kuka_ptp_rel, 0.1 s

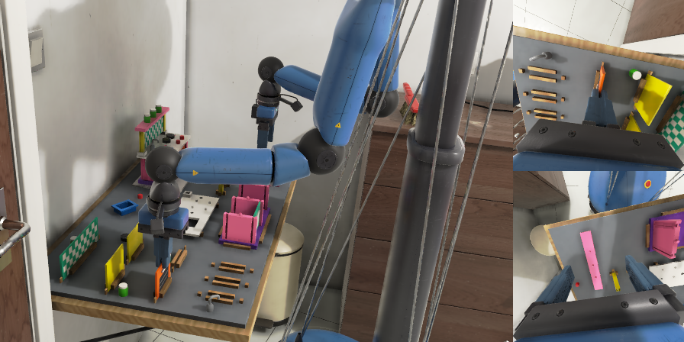R joints 10 -17 119 0 -102 -10, 327 -259 916, 0 0 -100, 0 100 0, 94. L joints 19 3 88 0 -90 -108, 435 337 848, 1 0 -100, 100 2 1, 3. Torso joints 801. Base. Camera 76 1354 1536, 15 -90 -40, -98 -20 7

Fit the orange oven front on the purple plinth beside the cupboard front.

L: PTP_REL {A1 -0.05, A2 -0.15, A3 2.79, A4 0.00, A5 -2.64, A6 0.07}
L: GRIP(0.0)
